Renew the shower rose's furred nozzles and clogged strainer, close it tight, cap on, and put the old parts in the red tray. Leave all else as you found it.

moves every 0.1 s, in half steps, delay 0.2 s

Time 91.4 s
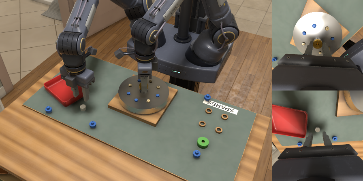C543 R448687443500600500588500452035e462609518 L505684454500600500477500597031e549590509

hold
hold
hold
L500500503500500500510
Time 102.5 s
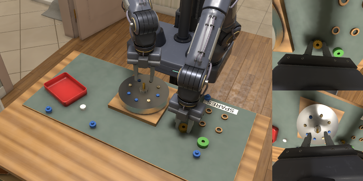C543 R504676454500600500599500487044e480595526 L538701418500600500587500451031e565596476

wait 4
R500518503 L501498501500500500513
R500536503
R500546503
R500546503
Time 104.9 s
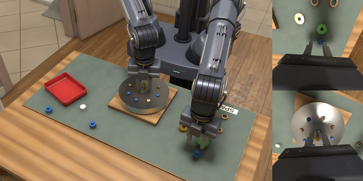C543 R504689454500600500599500489029e479598522 L545690391500600501586500449035e567607463

hold
L500498503
hold
hold
R500476503
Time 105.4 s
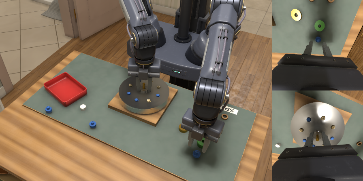C543 R504689454500600500599500489029e479598522 L545690390500600500586500449035e567607462

R500452503
R500432503
R496430507
R479444518
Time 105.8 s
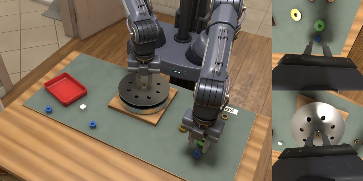C543 R504681455500600500599500489029e479596524 L545690390500600500586500449035e567607462

R459466535
R437488556
R425500569
R416508574
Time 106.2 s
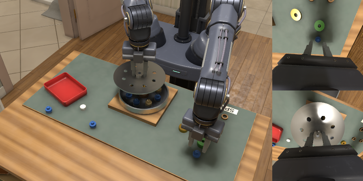C543 R497673461500600500599500489029e476591533 L545690390500600500586500449035e567607462

R416510574
R416512574
R418516573
R423532567
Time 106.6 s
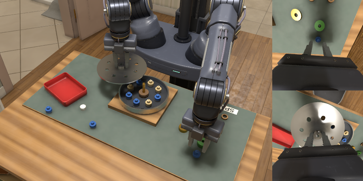C543 R477676478500600500599500489029e469588549 L545690390500600500586500449035e567607462

R433552560
R454572542
R472584528
R489572511
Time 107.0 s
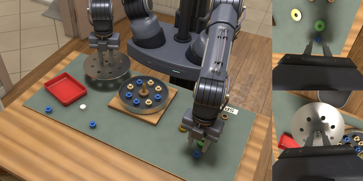C543 R465686488500600500599500489029e465587556 L545690390500600500586500449035e567607462

R499552504
R501534501
R500522503
R500510503
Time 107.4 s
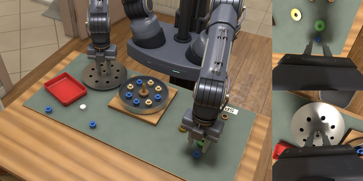C543 R464700490500600500599500489029e463590550 L545690390500600500586500449035e567607462

hold
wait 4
R501498499
hold
hold
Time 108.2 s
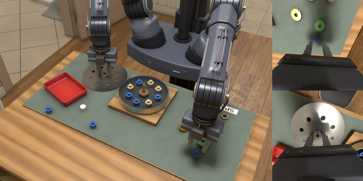C543 R464701490500600500599500489029e463590549 L545690390500600500586500449035e567607462

hold
R500498503500500500515
hold
hold
hold
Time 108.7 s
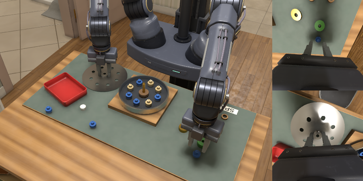C543 R464701490500600500599500489042e463590549 L545690390500600500586500449035e567607462

R501500501
hold
R501488501
R501468501
R504450499
R511442492
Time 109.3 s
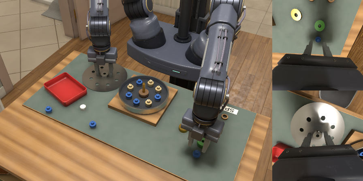C543 R464698489500600500599500489044e463590551 L545690390500600500586500449035e567607462

R518448485500502500491
R523464480500506500500
R530478470500514500500
R544482456500524500500
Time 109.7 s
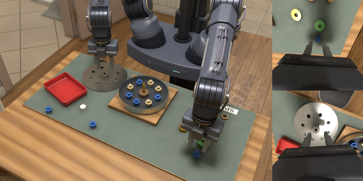C543 R466688487500600500599500488044e466588553 L545690390500600500586500449035e567607462

R558484445500530500500
R568484435500532500500
R571486430500532500500
R568488433499530499500
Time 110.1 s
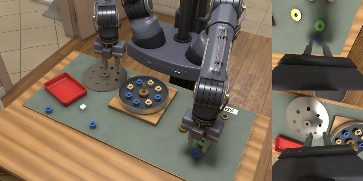C543 R478684475500600500595500468035e470589544 L545690390500600500586500449035e567607462

R560490444499524499500
R543492461500518500500
R527496476500512500500
R511498492
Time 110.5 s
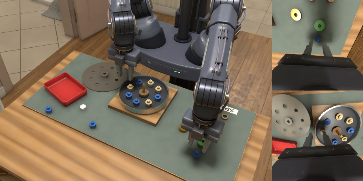C543 R490682463500600501588500453035e476592533 L545690390500600500586500449035e567607462

hold
hold
hold
hold
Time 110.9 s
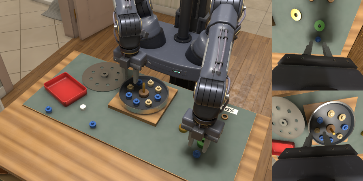C543 R492682461500600501586500449035e477592531 L545690390500600500586500449035e567607462

hold
hold
R497498503
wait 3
R500514503
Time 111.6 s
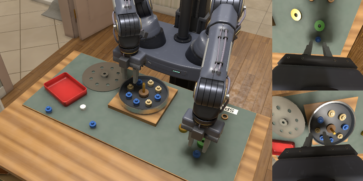C543 R491682461500600501586500449035e476592532 L545690390500600500586500449035e567607462

R499528504
R497538503
R499534501497500500500
R500532503e492510486
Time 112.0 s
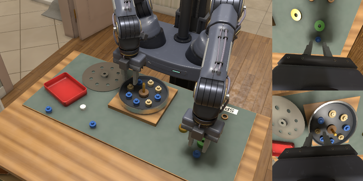C543 R491686461500600501586500449035e476593530 L545690390500600500586500449035e567607462

R500524503500500500465
R500514503500498500500 L500498503
R501504501500494500500
hold
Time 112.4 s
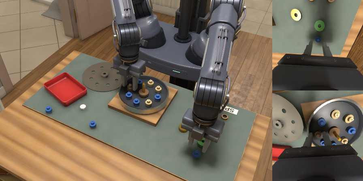C543 R491692461500600500586500449035e475595528 L545690390500600500586500449035e567607462

hold
hold
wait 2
R500478503
R497456503
